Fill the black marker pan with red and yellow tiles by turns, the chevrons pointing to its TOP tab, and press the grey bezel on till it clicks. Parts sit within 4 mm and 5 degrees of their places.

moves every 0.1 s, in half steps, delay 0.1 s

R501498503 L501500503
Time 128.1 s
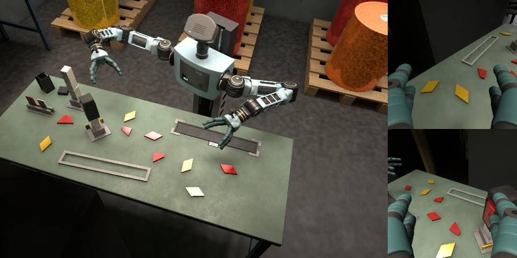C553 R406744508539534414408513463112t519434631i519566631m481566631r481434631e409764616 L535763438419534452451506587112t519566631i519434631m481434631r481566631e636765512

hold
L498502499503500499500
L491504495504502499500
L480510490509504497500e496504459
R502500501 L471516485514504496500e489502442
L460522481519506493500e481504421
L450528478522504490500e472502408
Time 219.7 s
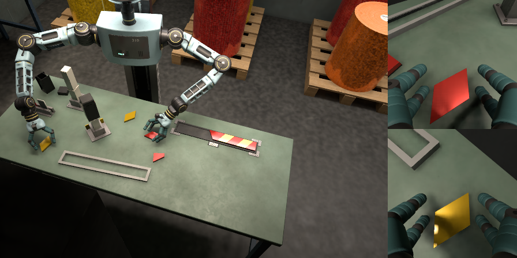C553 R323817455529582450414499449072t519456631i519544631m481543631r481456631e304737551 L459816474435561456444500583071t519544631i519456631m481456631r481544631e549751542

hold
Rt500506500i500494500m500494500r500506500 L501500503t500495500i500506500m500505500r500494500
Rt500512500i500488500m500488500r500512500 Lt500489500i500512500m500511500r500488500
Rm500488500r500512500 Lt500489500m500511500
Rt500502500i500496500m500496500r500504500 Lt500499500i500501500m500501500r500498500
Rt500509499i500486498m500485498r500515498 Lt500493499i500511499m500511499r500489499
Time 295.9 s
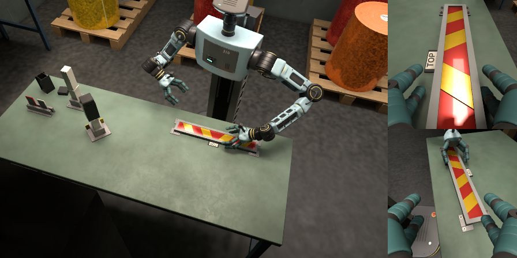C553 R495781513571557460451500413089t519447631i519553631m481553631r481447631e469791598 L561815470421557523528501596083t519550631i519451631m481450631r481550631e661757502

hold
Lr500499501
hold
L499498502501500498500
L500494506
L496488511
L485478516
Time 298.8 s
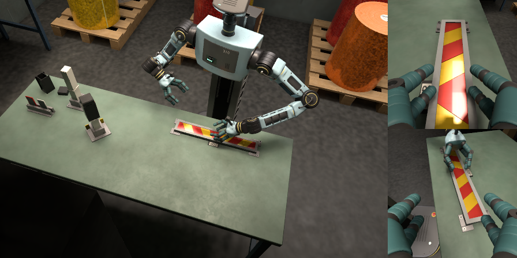C553 R495781513571557460451500413089t519447631i519553631m481553631r481447631e469791599 L544810477422558523528500596048t519532631i519467631m481468631r481532631e655761495

L499502502t500501501i500498501m500497501r500502501
L499504502502500501500
L499508502i500494501
L502512501t500502500
L502514501
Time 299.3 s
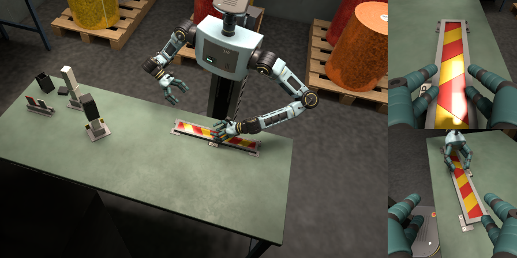C553 R495781513571557460451500413089t519447631i519553631m481553631r481447631e469791599 L544811477422557523528499596043t519530631i519471631m481471631r481529631e655761495

L501518503m500499500
L501522503
L501526503m500498500r500501500
L500526500
L500526500
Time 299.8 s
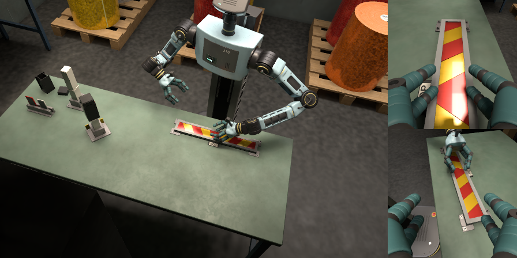C553 R495781514571557460451500413089t519447631i519553631m481553631r481447631e469791599 L544811477421557523528500596045t519530631i519469631m481470631r481530631e655762496

hold
Lr500502501
hold
Lm500498502r500502502
L502526501
hold
Lm500497502
L502526501501500498500r500503502
hold
Lm500497502
L500520500t500508500i500492500m500488501r500513502
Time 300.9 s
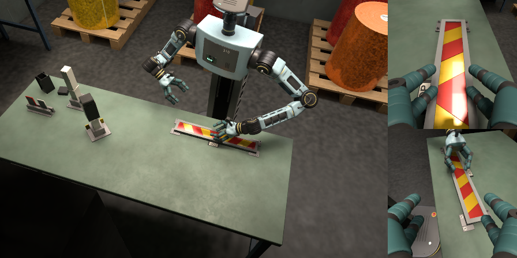C553 R495781514571557460451500413089t519447631i519553631m481553631r481447631e469791599 L544811477421557523528500596045t519530631i519469631m481470631r481529631e655762496

L500498500t500520500i500480500m500473500r500528500
L503470499t500531500i500469500m500456496r500545496
L508442496t500526500i500471499m500447491r500553491
L519418493t500518499i500480499m500471494r500525495
L531410495m500496499r500503500e533416495
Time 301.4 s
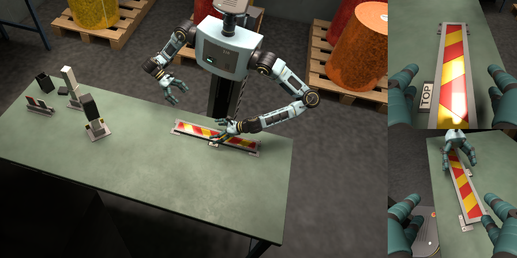C553 R495781513571557460451500413089t519447631i519553631m481553631r481447631e468791598 L546805476422558523528499596108t519563631i519438631m481425627r481575627e657756494

L540410493m500508504r500492504e531444520
L542422492m500509504r500492504e527482542
L542438492e520510550
L535458494e514516542
L524474497
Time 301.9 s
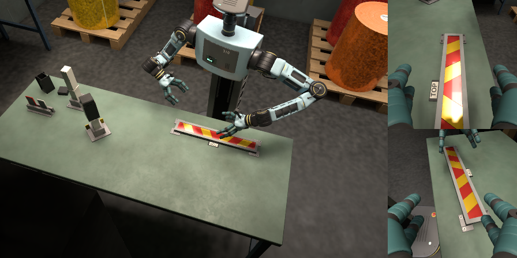C553 R495781513571557460451500413089t519447631i519553631m481553631r481447631e469791599 L553791474421557523528500596112t519566631i519434631m481433631r481567631e662750498

hold
hold
hold
hold
hold
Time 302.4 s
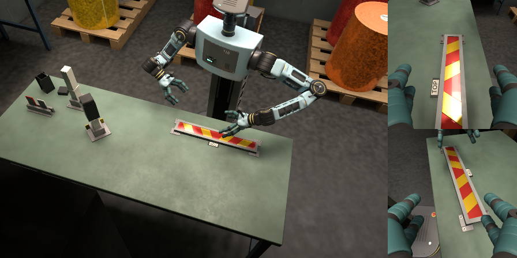C553 R495781513571557460451500413089t519447631i519553631m481553631r481447631e468791598 L555788474421557523528499596112t519566631i519434631m481434631r481566631e663752502

hold
hold
hold
hold
hold
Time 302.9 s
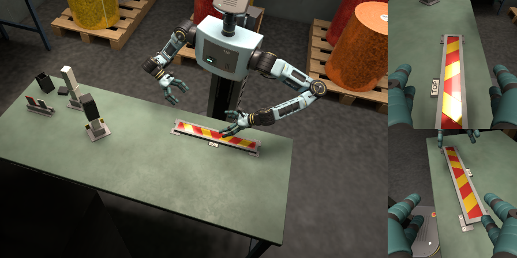C553 R495781513571557460451500413089t519447631i519553631m481553631r481447631e468791598 L555788474421557523528499596112t519566631i519434631m481434631r481566631e663752502

done
